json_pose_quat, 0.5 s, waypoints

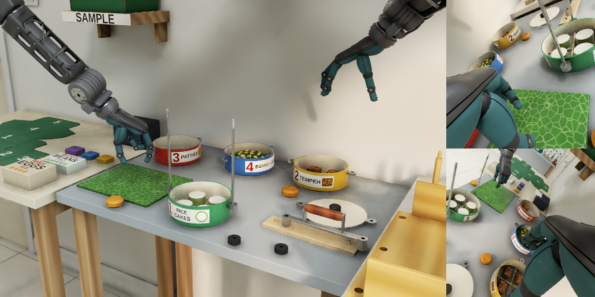R 299 -259 1041, 0 0 -100, 0 100 0, 96, tips 15 -12 123, 21 106 124, 4 106 125, -13 107 122. L 86 229 849, -1 -3 -100, -67 74 -2, 28, tips 15 -17 124, 15 -77 125, 7 -44 74, -10 -40 66. Base. Camera -814 -603 1294, 80 50 -33, 53 -85 0
{"right": {"position": [0.299, -0.259, 1.041], "rotation": [0.001, -0.002, 1.000, -0.001], "gripper": 0.096, "thumb": [0.015, -0.012, 0.123], "index": [0.021, 0.106, 0.124], "middle": [0.004, 0.106, 0.125], "ring": [-0.013, 0.107, 0.122]}, "left": {"position": [0.086, 0.229, 0.849], "rotation": [0.010, 0.357, -0.934, 0.013], "gripper": 0.028, "thumb": [0.015, -0.017, 0.124], "index": [0.015, -0.077, 0.125], "middle": [0.007, -0.044, 0.074], "ring": [-0.010, -0.040, 0.066]}, "base": [0.000, 0.000, 0.000]}

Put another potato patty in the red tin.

{"left": {"position": [0.002, 0.216, 0.826], "rotation": [0.065, 0.141, -0.988, 0.020], "gripper": 0.029, "index": [0.015, -0.076, 0.125], "ring": [-0.010, -0.040, 0.065]}}
